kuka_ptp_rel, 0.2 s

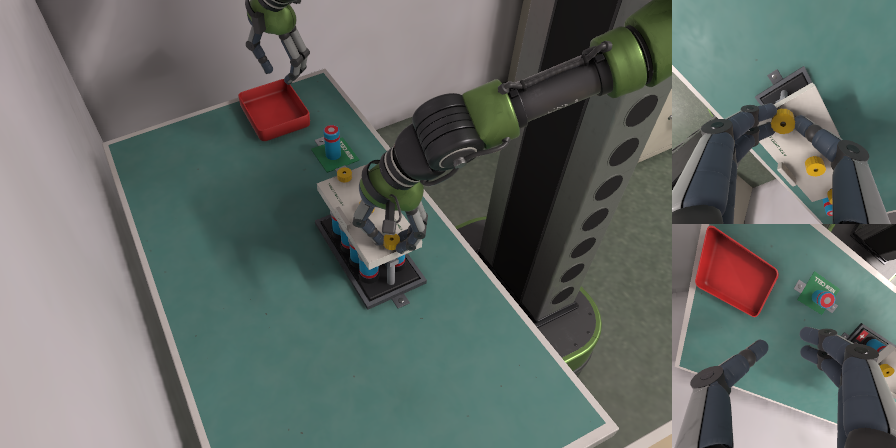R joints 1 -20 103 -36 -62 -115, 363 -285 904, 0 0 -100, -58 82 0, 35, tips 0 -26 145, 12 26 146, -12 26 146. L joints -17 -20 90 22 -35 146, 347 117 832, -1 1 -100, 80 -59 -1, 18, tips 0 19 145, 12 -16 146, -12 -16 146. Torso joints 829. Base. Camera 635 618 1557, -24 -60 -76, -90 43 -6

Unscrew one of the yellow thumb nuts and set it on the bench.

R: GRIP(35.4)
L: PTP_REL {A1 4.00, A2 1.98, A3 -1.34, A4 8.94, A5 -12.74, A6 -22.45}
L: GRIP(21.5)
L: SET_thumb({thumb_x 0.0, thumb_y 2.4, thumb_z -0.4})
L: SET_index({index_x 0.0, index_y -2.2, index_z 0.2})
L: SET_middle({middle_x 0.0, middle_y -2.3, middle_z 0.2})
